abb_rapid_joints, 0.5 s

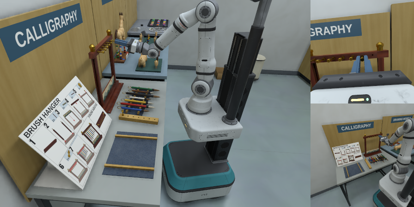R joints 33 0 136 -22 -62 16, 542 -226 341, 95 -22 21, -23 -97 0, 11. Torso joints 328. Base. Camera 507 957 687, -14 -82 -56, -99 16 2
MoveAbsJ [33.2,0.5,136.3,-22.3,-61.7,15.5], vmax, fine, tool0;
g_MoveTo 10.8;
Set_torso [328.1];
Set_base [0.0,0.0,0.0];

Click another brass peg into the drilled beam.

MoveAbsJ [32.5,1.8,134.9,-21.0,-61.4,14.7], vmax, fine, tool0;
g_MoveTo 0.0;
Set_base [0.1,0.0,0.0];
